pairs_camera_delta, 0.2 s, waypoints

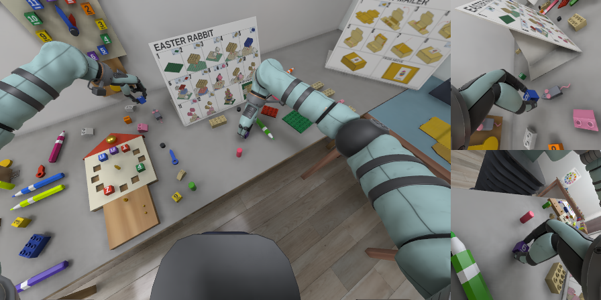R 75 -61 561, 0 49 87, -63 68 -38, 8, tips 13 24 104, 13 53 105, 5 36 60. L -316 -190 556, 0 50 87, -64 67 -38, 8, tips 13 -27 104, 13 -56 105, 5 -38 52. Base. Head 0 45. Camera 1235, 0 -50 -87

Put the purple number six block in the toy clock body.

R: position x=+0 y=-5 z=-10 grip=-8 thumb thumb_x=+1 thumb_y=+11 thumb_z=-3 index index_x=+1 index_y=-10 index_z=-3 middle middle_x=+0 middle_y=+0 middle_z=-2 | L: position x=+0 y=+0 z=+0 grip=-8 thumb thumb_x=+1 thumb_y=-9 thumb_z=-3 index index_x=+1 index_y=+10 index_z=-3 middle middle_x=+0 middle_y=+0 middle_z=+0 | base forward=+0 left=+0 turn_left=+0.0 | head pan=-0.1 tilt=+0.0
